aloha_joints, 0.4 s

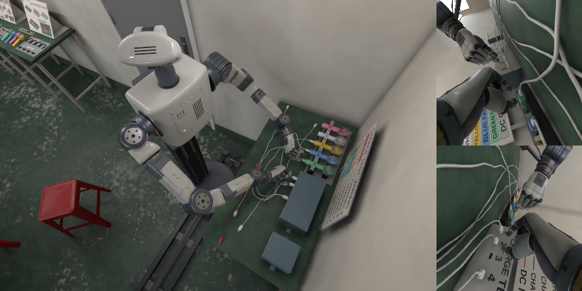R joints 55 3 -108 69 -28 -18 33, 530 194 80, 78 24 -58, -28 96 2, 12, tips 15 28 124, 16 66 125, 7 44 72, -10 40 64, -22 39 56. L joints -14 39 -8 87 -49 23 3, 506 355 72, 90 16 -40, -18 98 0, 11, tips 15 -29 124, 15 -65 125, 6 -45 71, -10 -40 64, -21 -39 58. Torso joints 858. Base. Camera 647 -280 1214, -41 30 -86, 73 68 -11
[-0.245, 0.680, -0.140, 1.513, -0.853, 0.408, 0.051, 0.11, 0.015, -0.029, 0.124, 0.015, -0.065, 0.125, 0.006, -0.045, 0.071, -0.010, -0.040, 0.064, -0.021, -0.039, 0.058, 0.967, 0.047, -1.887, 1.208, -0.493, -0.316, 0.567, 0.13, 0.015, 0.028, 0.124, 0.016, 0.066, 0.125, 0.007, 0.044, 0.072, -0.010, 0.040, 0.064, -0.022, 0.039, 0.056, 0.858, 0.000, 0.000, 0.000]

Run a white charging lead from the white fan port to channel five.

[-0.467, 0.725, -0.037, 1.742, -0.824, 0.248, 0.095, 0.10, 0.015, -0.029, 0.124, 0.015, -0.064, 0.125, 0.006, -0.044, 0.074, -0.010, -0.040, 0.066, -0.021, -0.039, 0.060, 0.961, 0.159, -1.934, 1.538, -0.430, -0.734, 0.528, 0.12, 0.015, 0.028, 0.124, 0.016, 0.066, 0.125, 0.007, 0.044, 0.074, -0.010, 0.040, 0.065, -0.022, 0.039, 0.059, 0.858, 0.000, 0.000, 0.000]
